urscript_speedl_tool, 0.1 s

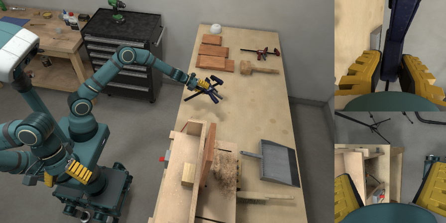R -289 645 248, 24 90 -36, -96 27 4, 83. L 231 986 961, 90 28 -33, 28 -96 -6, 23. Camera 2137, 0 78 62, 100 0 0

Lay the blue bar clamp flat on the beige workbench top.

speedl(in_tool([0.000, 0.000, 0.000, 0.00, 0.00, 0.00]), a=5) # right
rq_move(12) # right
speedl(in_tool([0.112, -0.143, 0.152, 0.04, 0.30, -0.04]), a=5) # left
rq_move(211) # left
